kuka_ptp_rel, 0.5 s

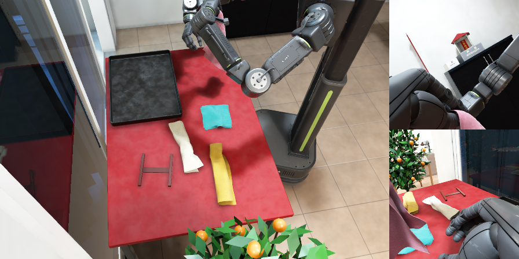R joints 66 1 -65 37 118 -73 -30, 541 100 200, -63 38 -68, 45 89 9, 23, tips 12 21 105, 20 57 105, 5 58 105, -8 33 56, -18 33 50. L joints 54 50 -36 103 132 -68 -40, 454 113 407, -17 -63 -76, -14 78 -61, 0, tips 11 -35 105, 21 -41 105, 3 -40 106, -8 -36 47, -18 -35 43. Torso joints 760. Base. Camera 293 1263 1161, 13 -58 -81, -97 -23 1

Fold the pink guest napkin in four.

R: PTP_REL {A1 -0.21, A2 0.30, A3 -0.13, A4 0.67, A5 -0.25, A6 0.17, A7 0.64}
R: GRIP(23.9)
